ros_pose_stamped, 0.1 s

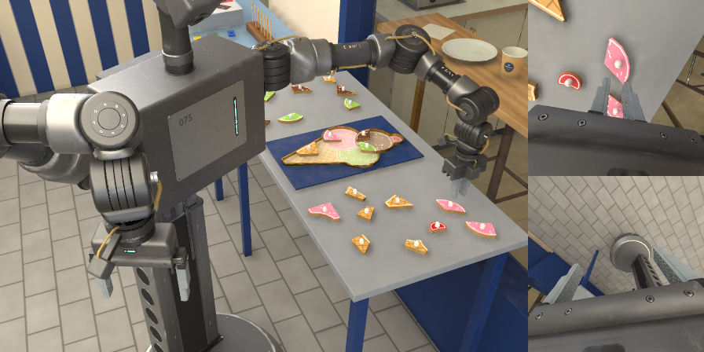R 410 -380 1285, 0 0 -100, -77 -64 0, 110. L 476 595 925, 0 0 -100, 42 91 0, 20. Base. Camera 957 -664 1945, -56 56 -61, 72 69 -3
right_pose: {position: {x: 0.4098, y: -0.3799, z: 1.2850}, orientation: {x: 0.905, y: -0.426, z: 0.001, w: 0.001}}
right_gripper: {position: 0.1100}
left_pose: {position: {x: 0.4761, y: 0.5950, z: 0.9251}, orientation: {x: -0.214, y: -0.977, z: -0.001, w: 0.000}}
left_gripper: {position: 0.0196}
base: {forward: 0.0000, left: 0.0000, turn_left: 0.000}

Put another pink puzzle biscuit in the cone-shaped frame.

right_pose: {position: {x: 0.4098, y: -0.3798, z: 1.2850}, orientation: {x: 0.905, y: -0.426, z: 0.001, w: 0.001}}
left_pose: {position: {x: 0.4735, y: 0.5966, z: 0.9199}, orientation: {x: -0.214, y: -0.977, z: -0.001, w: 0.000}}
